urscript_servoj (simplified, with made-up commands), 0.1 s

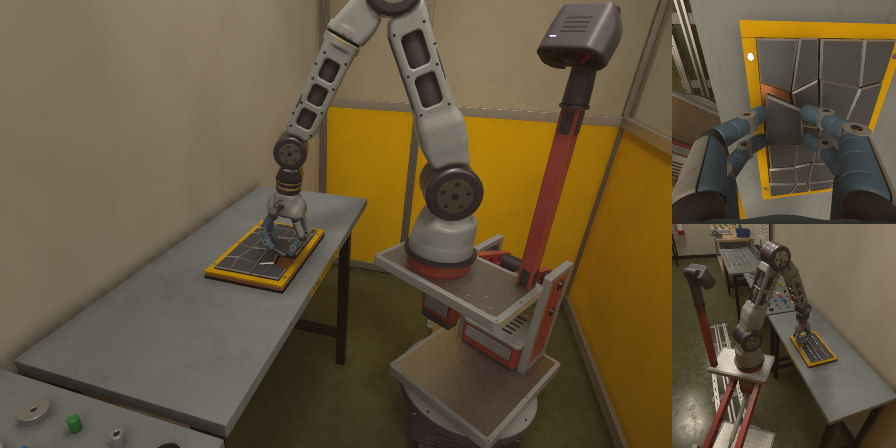R joints 44 17 137 -4 20 16, 576 -274 65, 6 -9 -99, 55 -83 11, 34, tips 18 -25 146, 18 26 146, -18 29 146, -18 -29 146. Torso joints 361. Base. Camera 1051 476 546, -59 -68 -43, -76 65 2
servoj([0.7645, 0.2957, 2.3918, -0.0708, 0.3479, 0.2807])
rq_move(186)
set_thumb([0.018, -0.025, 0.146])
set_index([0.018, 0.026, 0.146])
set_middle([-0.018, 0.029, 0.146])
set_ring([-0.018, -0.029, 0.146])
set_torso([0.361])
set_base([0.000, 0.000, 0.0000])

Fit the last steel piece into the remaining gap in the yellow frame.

servoj([0.7554, 0.3021, 2.4069, -0.0252, 0.3213, 0.1614])
rq_move(216)
set_thumb([0.018, -0.012, 0.142])
set_index([0.018, 0.006, 0.140])
set_middle([-0.018, 0.008, 0.141])
set_ring([-0.018, -0.008, 0.141])
set_base([0.000, 0.000, 0.0001])
